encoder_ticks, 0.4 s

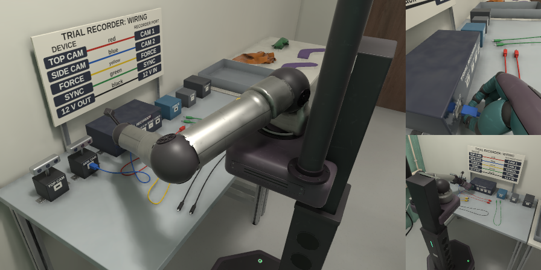R joints -71 100 -68 94 -125 -30 -65, 593 54 847, 61 -5 -79, -8 -100 0, 4, tips 15 33 124, 16 60 125, 6 45 63, -10 43 56, -22 41 51. Torso joints 773. Base. Camera -123 731 1502, 42 -73 -54, -85 -52 3
1242,3184,1278,3115,621,1705,1304,4,15,33,124,16,60,125,6,45,63,-10,43,56,-22,41,51,773,0,0,2048

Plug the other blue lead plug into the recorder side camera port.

1250,3185,1272,3104,619,1701,1304,0,20,63,111,22,31,111,6,45,63,-10,42,56,-21,41,51,773,0,0,2048
